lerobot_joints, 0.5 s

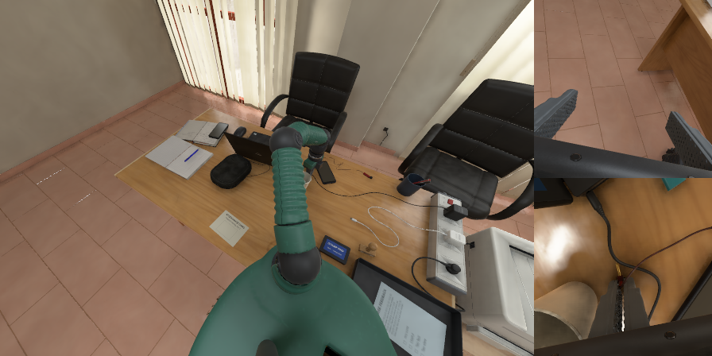R joints 48 60 -45 83 46 61 87, 193 -672 15, 1 8 -100, -19 -98 -8, 6. L joints 73 28 -3 106 49 75 58, 333 499 193, 63 -42 -66, -42 -89 17, 110. Torso joints 542. Base. Head -58 53. Camera 71 -64 772, 32 -51 -80, -85 -53 0
{"right_j1.pos": 47.9, "right_j2.pos": 59.9, "right_j3.pos": -44.5, "right_j4.pos": 82.8, "right_j5.pos": 46.2, "right_j6.pos": 61.4, "right_j7.pos": 86.7, "right_grip.pos": 5, "left_j1.pos": 73.0, "left_j2.pos": 27.6, "left_j3.pos": -2.8, "left_j4.pos": 105.6, "left_j5.pos": 48.7, "left_j6.pos": 74.9, "left_j7.pos": 57.9, "left_grip.pos": 100, "t1.pos": 542.5, "forward.pos": 0.0, "left.pos": 0.0, "turn_left.pos": 0.0, "pan.pos": -58.1, "tilt.pos": 52.6}

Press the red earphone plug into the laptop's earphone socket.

{"right_j1.pos": 48.4, "right_j2.pos": 59.9, "right_j3.pos": -44.9, "right_j4.pos": 75.3, "right_j5.pos": 43.1, "right_j6.pos": 65.2, "right_j7.pos": 85.7, "right_grip.pos": 0, "left_j1.pos": 73.0, "left_j2.pos": 27.5, "left_j3.pos": -2.8, "left_j4.pos": 105.7, "left_j5.pos": 48.7, "left_j6.pos": 74.9, "left_j7.pos": 57.9, "left_grip.pos": 100, "t1.pos": 542.5, "forward.pos": 0.0, "left.pos": -0.2, "turn_left.pos": 0.0, "pan.pos": -58.0, "tilt.pos": 52.6}
